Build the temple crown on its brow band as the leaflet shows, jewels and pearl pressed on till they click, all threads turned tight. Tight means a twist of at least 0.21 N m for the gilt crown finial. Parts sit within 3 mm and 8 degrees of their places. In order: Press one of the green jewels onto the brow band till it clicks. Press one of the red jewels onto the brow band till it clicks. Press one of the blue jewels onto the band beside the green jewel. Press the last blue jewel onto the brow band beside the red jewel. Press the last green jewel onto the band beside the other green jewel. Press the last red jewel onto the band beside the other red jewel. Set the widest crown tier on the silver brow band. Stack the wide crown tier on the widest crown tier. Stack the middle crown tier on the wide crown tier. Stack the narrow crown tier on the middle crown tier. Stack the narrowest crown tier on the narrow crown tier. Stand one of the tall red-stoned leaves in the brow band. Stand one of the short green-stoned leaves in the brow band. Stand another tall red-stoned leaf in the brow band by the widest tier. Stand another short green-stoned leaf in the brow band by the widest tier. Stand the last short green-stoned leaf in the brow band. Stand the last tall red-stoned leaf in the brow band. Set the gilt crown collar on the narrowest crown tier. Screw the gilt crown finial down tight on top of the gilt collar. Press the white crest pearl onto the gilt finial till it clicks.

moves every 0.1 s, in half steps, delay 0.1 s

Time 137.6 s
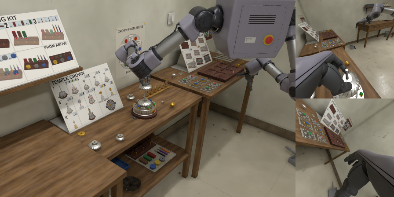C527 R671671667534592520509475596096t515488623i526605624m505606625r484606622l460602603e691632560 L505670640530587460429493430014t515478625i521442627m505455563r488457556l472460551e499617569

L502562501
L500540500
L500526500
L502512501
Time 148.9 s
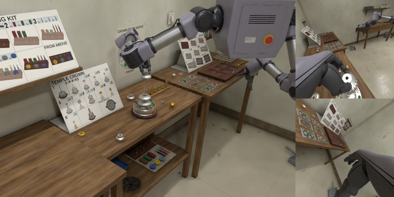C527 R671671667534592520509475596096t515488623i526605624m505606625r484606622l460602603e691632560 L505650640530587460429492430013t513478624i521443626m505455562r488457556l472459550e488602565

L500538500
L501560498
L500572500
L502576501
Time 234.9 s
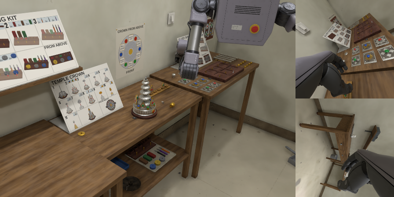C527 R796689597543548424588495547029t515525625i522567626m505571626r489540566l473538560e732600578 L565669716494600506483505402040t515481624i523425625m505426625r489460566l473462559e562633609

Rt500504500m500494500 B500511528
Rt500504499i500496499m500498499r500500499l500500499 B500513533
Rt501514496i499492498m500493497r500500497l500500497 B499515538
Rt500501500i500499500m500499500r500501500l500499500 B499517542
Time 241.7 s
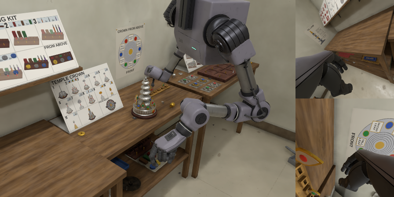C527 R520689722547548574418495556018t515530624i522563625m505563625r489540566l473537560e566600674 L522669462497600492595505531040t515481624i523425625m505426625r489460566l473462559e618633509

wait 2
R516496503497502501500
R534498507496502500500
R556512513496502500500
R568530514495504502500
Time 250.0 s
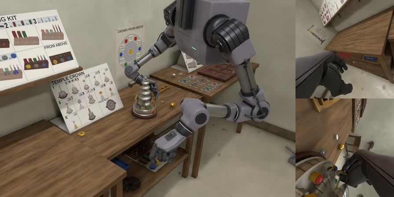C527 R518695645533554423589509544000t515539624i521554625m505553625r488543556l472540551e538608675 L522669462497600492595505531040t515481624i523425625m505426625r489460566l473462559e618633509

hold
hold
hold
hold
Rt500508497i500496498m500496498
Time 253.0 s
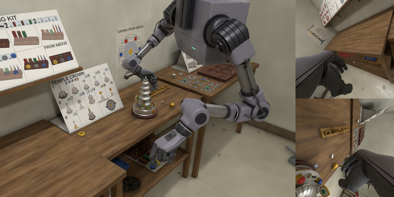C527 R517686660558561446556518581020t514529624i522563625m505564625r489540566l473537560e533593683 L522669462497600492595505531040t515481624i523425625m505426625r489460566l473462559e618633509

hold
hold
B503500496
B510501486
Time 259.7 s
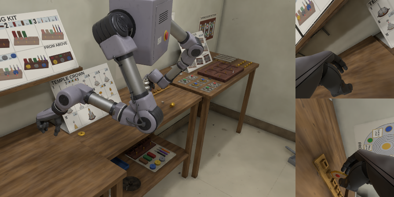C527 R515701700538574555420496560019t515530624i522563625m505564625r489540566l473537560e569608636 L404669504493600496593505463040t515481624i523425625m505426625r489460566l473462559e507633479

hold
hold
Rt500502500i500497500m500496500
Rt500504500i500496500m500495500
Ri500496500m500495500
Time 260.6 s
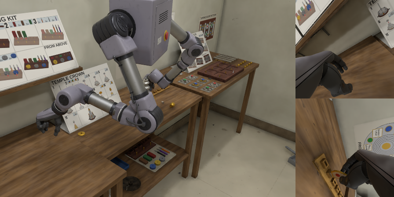C527 R515701699538574555420496560005t515536624i521556625m505555626r489540566l473537560e569608636 L404669504493600496593505463040t515481624i523425625m505426625r489460566l473462559e507633479

Rt500504500i500495500m500496500
R500488500t501502499i500499499m500499499
R500466500t501507498i500498499m500498498r500500499l500501499
R493440496496508501500t501511496i500497498m500496497r500500497l500500497
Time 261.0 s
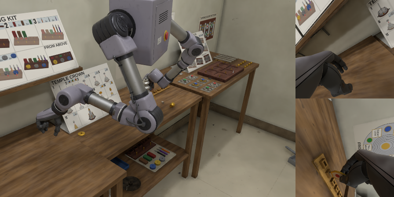C527 R515699699538574555420496560002t515537625i521554625m505553626r489540566l473537560e569607636 L404669504493600496593505463040t515481624i523425625m505426625r489460566l473462559e507633479

R480418489490520503500t501510497i500496498
R468406471486530502500i500494498m500495498r500500497l500500497
R464406452482538496500r500500497l500500498
R471428429484546494500l500500498
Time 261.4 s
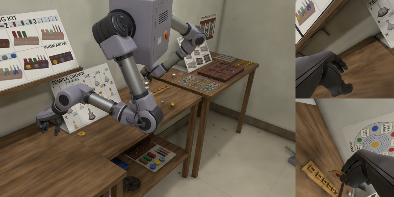C527 R511682695544579543430500572000t515539624i521554625m505553625r489540562l473538556e571595647 L404669505493600496593505463040t515481624i523425625m505426625r489460566l473462559e507633479

R481456412491552496500r500500497l500500498
R488486402499556496500
R492508409502558493500r500501497l500501498
R490524414504560491500
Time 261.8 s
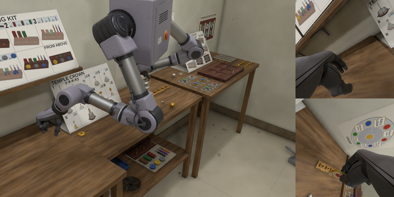C527 R508674676557579519461505592000t515538624i521554625m505552625r489540559l473538554e569610632 L404669504493600496593505463040t515481624i523425625m505426625r489460566l473462559e507633479

R488538414503560489500
R489542418502556491500r500501498l500501498
R491538434500548494500
R496526460500532494500
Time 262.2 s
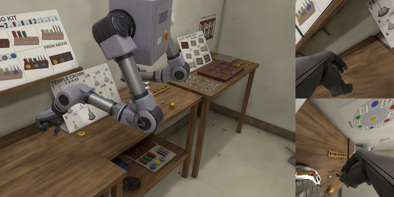C527 R506682658565576495502505600000t515538624i521554625m505552625r488542557l473539552e550632604 L404669504492600496593505463040t515481624i523425625m505426625r489460566l473462559e507633480

R497514482
hold
hold
hold
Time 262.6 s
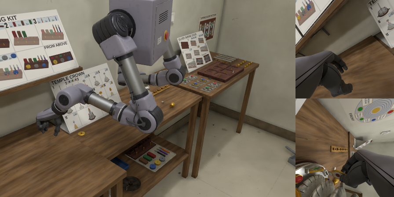C527 R506684654566574489512505599000t515538624i521554625m505552625r488542556l472539551e543636600 L404669504493600496593505463040t515481624i523425625m505426625r489460566l473462559e507633479

R501500502498498501500
R502504501495490503500
R504506501493486506500
R502504501
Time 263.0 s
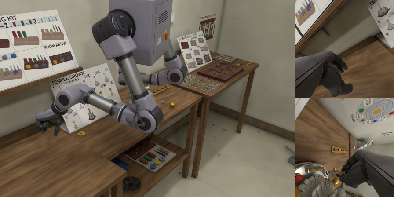C527 R506685654565575490507507599000t515538624i521554625m505552625r488542556l472539551e544635600 L404669504493600496593505463040t515481624i523425625m505426625r489460566l473462559e507633479

R501504502
R498508501
R499510498
R499510498502500499500
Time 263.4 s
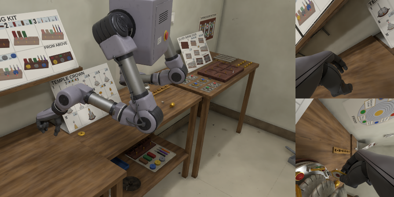C527 R506686655565576490505508600000t515538624i521554625m505552625r488542556l472539551e546634600 L404669504493600496593505463040t515481624i523425625m505426625r489460566l473462559e507633479

R499508496506500498500
R501510496508500500500
R500510494508500500500
R499510496506500498500
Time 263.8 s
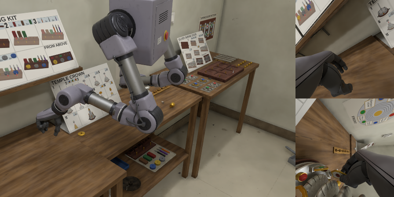C527 R506688654565576494505504600000t515538624i521554625m505552625r488542556l472539551e545634597 L404669504493600496593505463040t515481624i523425625m505426625r489460566l473462559e507633479

R499508498504500499500
R500504500
hold
hold
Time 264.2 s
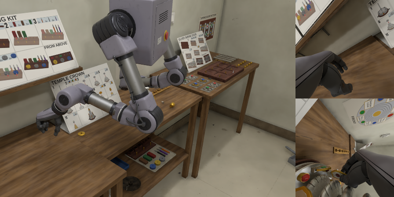C527 R506690654566575495505502600000t515538624i521554625m505552625r488542556l472539551e544635596 L404669504493600496593505463040t515481624i523425625m505426625r489460566l473462559e507633479

Rt500508497i500496498m500497498r500501500l500501500
Rt500503499i500498499m500499499
Rt500499500i500501500m500501500r500499500l500499500
Rr500499500l500499500
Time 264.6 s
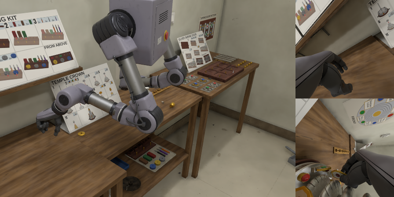C527 R506690654565575495505502600001t515538624i521554625m505553625r488543556l472540551e544635596 L404669504493600496593505463040t515481624i523425625m505426625r489460566l473462559e507633479

Rt500499500i500501500m500501500
Rt500499500i500501500m500501500
Rt500497500i500503500m500503500
Rt500493500i501507500m500507500r500499502l500500502
Rt500490500i501507500m500508500r500499505l500499505
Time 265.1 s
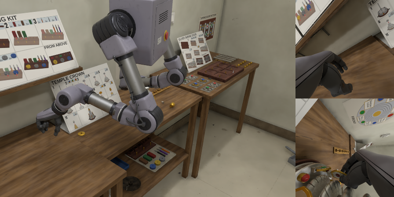C527 R506690654565575495505502600004t515537624i521556625m505555625r488542556l473539551e544635596 L404669504493600496593505463040t515481624i523425625m505426625r489460566l473462559e507633479

Rt500489500r500499508
Rt499490500m500503500r500499506l500499505
Rt498491500i500501500r500499505l500500504
Rt497492501l500500503
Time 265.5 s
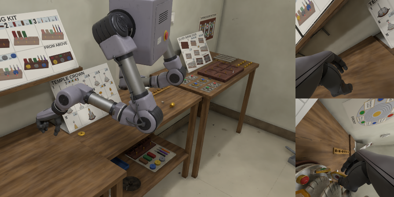C527 R505689654565575495506502600017t518531624i522563625m505563625r489540563l473538556e544635596 L404669505493600496593505463040t515481624i523425625m505426625r489460566l473462559e507633479

Rt496492501r500500502
R505498497t495493501
R493484498
R475468500501496502500t494495501
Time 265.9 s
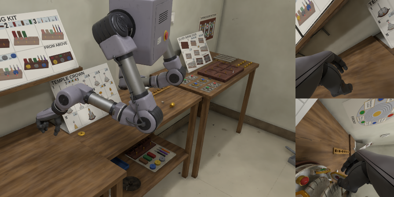C527 R505689655566575495506502600021t517528624i522563625m505563625r489540566l473538559e544635597 L404669505493600496593505463040t515481624i523425625m505426625r489460566l473462559e507633479

R451462509493480514500
R433464520484462525500
R416470526480454532500t501503500
R401474524478452535500t503507499
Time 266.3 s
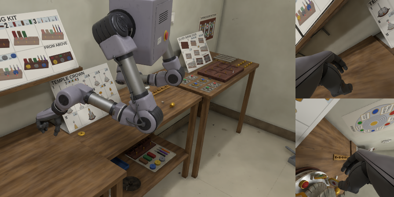C527 R496683657559580499493507599025t512523625i522563625m505563625r489540566l473538559e542636597 L404669504493600496593505463040t515481624i523425625m505426625r489460566l473462559e507633479

R395476509479452537500
R397476492478452535500
R402476466478450535500t501502500
R415476444478452535500
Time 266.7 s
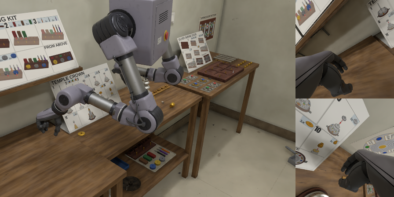C527 R474678659538593502456516588019t515529624i522563625m505563625r489540566l473538559e540637603 L404669504493600496593505463040t515481624i523425625m505426625r489460566l473462559e507633479

R431478419477452537500
R448480406477452537500
R469488399479452537500
R484496399478454535500
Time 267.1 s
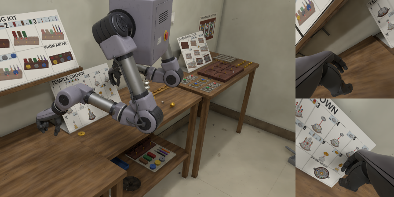C527 R458674644514599496425513565018t515530624i522563625m505563625r489540566l473538559e540636592 L404669504493600496593505463040t515481624i523425625m505426625r489460566l473462559e507633479

R498508414477458531500
R504520437482466525500
R506518467488480518500
R502510485494492508500
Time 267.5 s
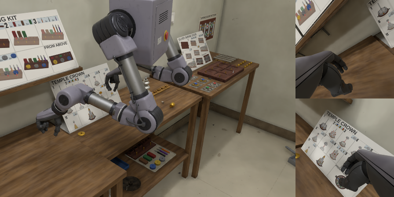C527 R456675626496599485408502538018t515530624i522563625m505563625r489540566l473538559e550629585 L404669504493600496593505463040t515481624i523425625m505426625r489460566l473462559e507633479

hold
R499500498
hold
Rt500496501i501505501m500498498
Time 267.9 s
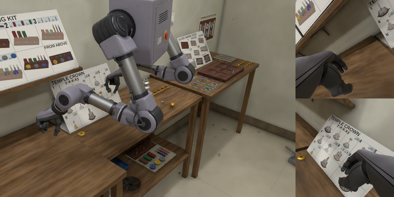C527 R456676624493598482406499535018t515530624i522563625m505563625r489540566l473538559e553628586 L404669504493600496593505463040t515481624i523425625m505426625r489460566l473462559e507633479

Rt500484502i502518503m500487487
Rt500470501i503532501m500479469
Rt500464498i503533498m500485461
Rt500472497i502524497m500495468
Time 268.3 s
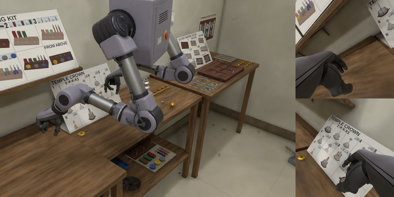C527 R456676624493598482406499535034t515516626i524581628m505549611r489540566l473538559e553628586 L404669504493600496593505463040t515481624i523425625m505426625r489460566l473462559e507633479

Rm500499482
hold
Rm500500495
hold
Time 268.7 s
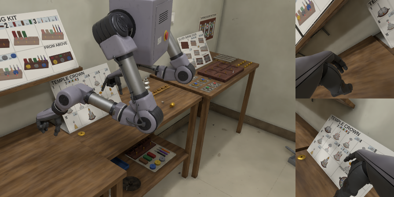C527 R456676624493598482406500535070t515488623i526605625m505542578r489540566l473538559e553628586 L404669504493600496593505463040t515481624i523425625m505426625r489460566l473462559e507633479

B496503500
Rm500500499 B488510500
B479518500
B471525500
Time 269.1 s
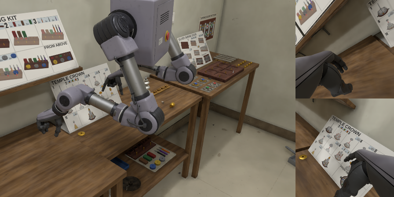C527 R458675621493598482406499535071t515488623i526605625m505544575r489540566l473538559e554628584 L406669502493600496593505463040t515481624i523425625m505426625r489460566l473462559e509633477

B464531499
B457536499
B453540499
B450543500
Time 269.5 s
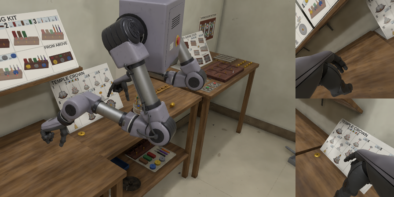C527 R469675603493598482406500535071t515488623i526605625m505543574r489540566l473538559e564628568 L416669483493600496593505463040t515481624i523425625m505426625r489460566l473462559e518633461

B448544500
B449544499
B450542499
B455538499
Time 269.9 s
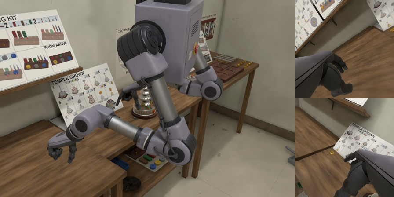C527 R484676578493598482406500535071t515488623i526605625m505543574r489540566l473538559e579628543 L431669458493600496593505463040t515481624i523425625m505426625r489460566l473462559e533633436

B459535500
B466529500
B473523500
B483515499
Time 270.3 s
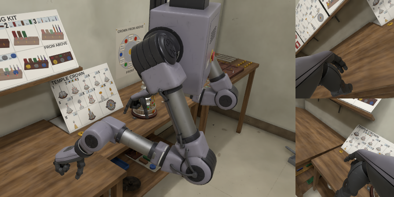C527 R495676559493598482406500535071t515488623i526605625m505543574r489540566l473538559e590628523 L442669440493600496593505463040t515481624i523425625m505426625r489460566l473462559e544633416

B492507499
hold
hold
hold
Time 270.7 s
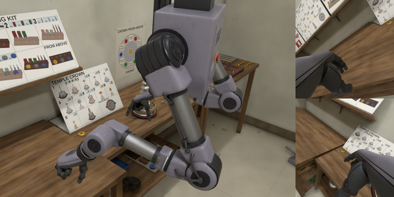C527 R497676556493598482406499535071t515488623i526605625m505543574r489540566l473538559e594628517 L444669437493600496593505463040t515481624i523425625m505426625r489460566l473462559e547633411

hold
hold
hold
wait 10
R482488503502496499500t500505501i499495501
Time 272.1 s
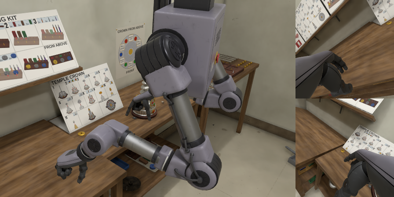C527 R497676556493598482406500535071t515488623i526605625m505543574r489540566l473538559e593628518 L444669437493600496593505463040t515481624i523425625m505426625r489460566l473462559e547633411

R460482507506490498500t500509501i499491501
R429498515508486500500t500512501i499489501
R406524519508486500500t500511499i499489499
R392538523508488500500t500511494i499490494
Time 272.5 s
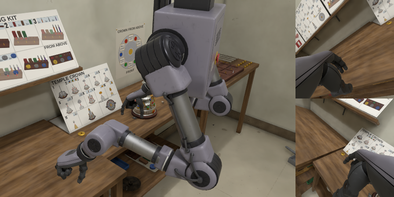C527 R486675558494599486404499528055t515499624i525594626m505543574r489540566l473538559e584633518 L444669437493600496593505463040t515481624i523425625m505426625r489460566l473462559e547633411

R386544523506490498500t500511490i499490490
R386546525506490498500t500510486i499490487
R388546524506490500500t500507494i500497499
R386548523506490500500t500504500i500496500m500500498r500500499l500500499
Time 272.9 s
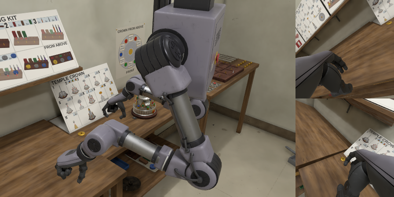C527 R463684564497599489402499520033t515513612i524579614m505543574r489540566l473538559e560642524 L444669437493600496593505463040t515481624i523425625m505426625r489460566l473462559e547633411

R386548523506490500500t500501498i500499496m500500499r500500501l500500501
R390548524508490500500t500499499i500501499m500500501r500500501
R392550523508490500500t500502498i500500501m500500499r500500499l500500499
R396554520509490502500t500500497i500499497m500500501r500500499l500499500
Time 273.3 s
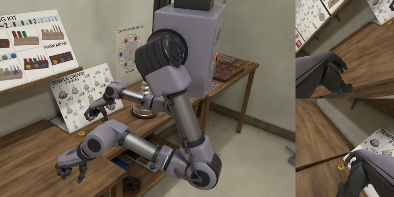C527 R439695569498600494401499513032t515515611i524580614m505543574r489540567l473538560e537644531 L444669437493600496593505463040t515481624i523425625m505426625r489460566l473462559e547633411

R404556520509488502500t500501500i500498498
R429558513508488500500t500502500i500497498m500500499r500500499l500500499
R457552510506492500500t500500499i500500498m500500501r500500501l500501500
R484534502t500501499i500499499m500500499
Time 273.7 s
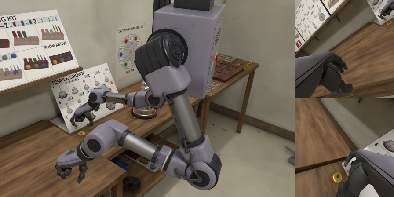C527 R422705572499600498400499505030t516516611i524577613m505543574r489540565l473537559e517639539 L444669437492600496593505463040t515481624i523425625m505426625r489460566l473462559e547633411

Rt500503499i500498499m500500498r500500499l500500499
R502502499t500499500i500501500m500500501r500500501l500500501
Rt500501500i500499499m500500501r500500499l500499500
Rt500503499i500497498m500500498r500500497l500500498
Rt500499499i500501499m500500501r500500501l500500501
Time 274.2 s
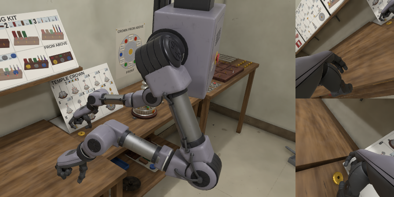C527 R420709573498600500400498503027t516517610i524576611m505543574r489540565l473537559e514638540 L444669437493600496593505463040t515481624i523425625m505426625r489460566l473462559e547633411

R500508500m500500501r500500501l500500501
R499520502500498500500r500500502
R499528502i500501500
R499530502
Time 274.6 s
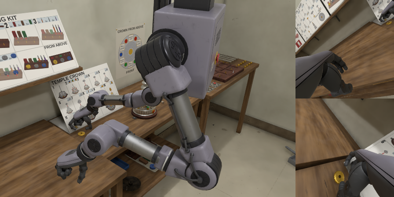C527 R420712573498600500400498503029t516516609i524577610m505543574r489540566l473537560e513637541 L444669437493600496593505463040t515481624i523425625m505426625r489460566l473462559e547633411

R501528502
R501522502
R501514502
R500510500
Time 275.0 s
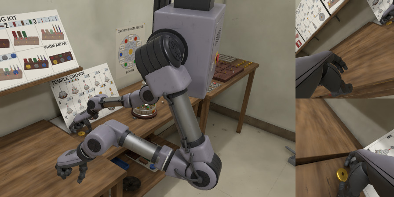C527 R420717573498600499400498503029t516516609i524577610m505543574r489540566l473537560e510636542 L444669437493600496593505463040t515481624i523425625m505426625r489460566l473462559e547633411

R500508500
hold
R500500500
hold
hold
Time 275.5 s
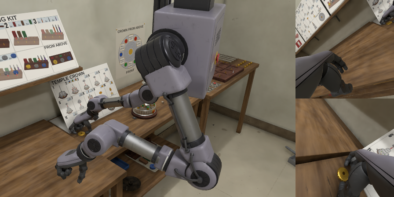C527 R420718573498600500400498503029t516516609i524577610m505543574r489540566l473537560e510636543 L444669437493600496593505463040t515481624i523425625m505426625r489460566l473462559e547633411

hold
R500502500
R500504500
R500504500
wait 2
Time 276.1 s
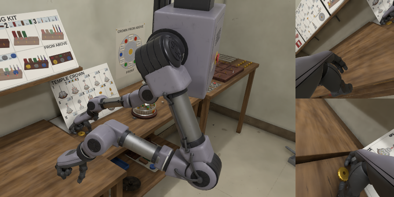C527 R420719573498600500400498503029t516516608i524577610m505543574r489540566l473537560e509636543 L444669437493600496593505463040t515481624i523425625m505426625r489460566l473462559e547633411

Rt500505500i500496500
Rt500507500i500495500
hold
Ri500495500
Ri500495500
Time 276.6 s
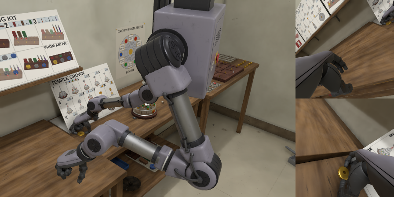C527 R420719573498600500400498503021t516522608i523573610m505543574r489540566l473537560e509636543 L444669437493600496593505463040t515481624i523425625m505426625r489460566l473462559e547633411

Rt500498500i500499500
R500504500t500501500i500498499m500500498r500500499l500500499
Rt500502499i500498498m500500497r500500497l500500497
R502502499t500504500i500496499m500500497
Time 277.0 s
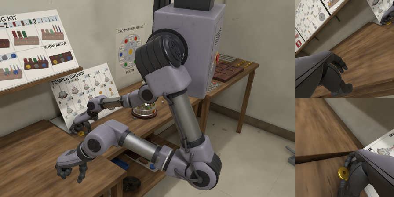C527 R419719573498600500400498503021t516521608i523571609m505544573r489540565l473537559e509635543 L444669437493600496593505463040t515481624i523425625m505426625r489460566l473462559e547633411

Rt500504500m500500497r500500497
Rm500500497r500500497l500500498
Rm500500497l500500498
Ri500496499m500500497r500500497l500500498
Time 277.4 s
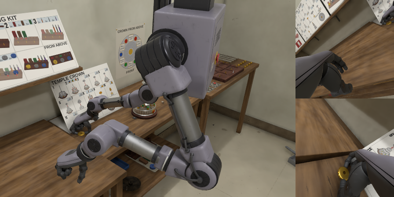C527 R420719573498600500400498503020t515522608i523570609m505544569r489540561l473537556e509636543 L444669437493600496593505463040t515481624i523425625m505426625r489460566l473462559e547633411

R500496500m500500497l500501498
R500490500
R498484501t501504499m500501498r500501499l500501498
R498482501
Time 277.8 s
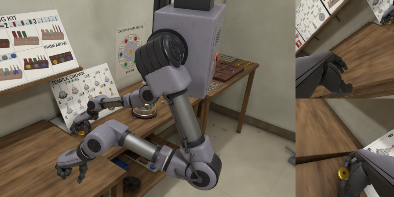C527 R420718573498600500400498503020t515522608i523570609m505544566r489540559l473538554e510636543 L444669437493600496593505463040t515481624i523425625m505426625r489460566l473462559e547633411

R504474505500502500500
R512464513500508500500m500500499r500501499l500501499
R531456531498520501500
R555454551496534499500
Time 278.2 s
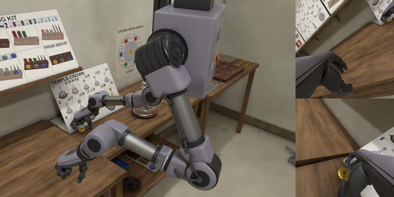C527 R421711575498600500400498507020t515522608i523570609m505545565r488541558l473539552e513637541 L444669437493600496593505463040t515481624i523425625m505426625r489460566l473462559e547633411

R574450565495544497500
R581442569495550497500
R582438565495550497500
R584438564495550497500
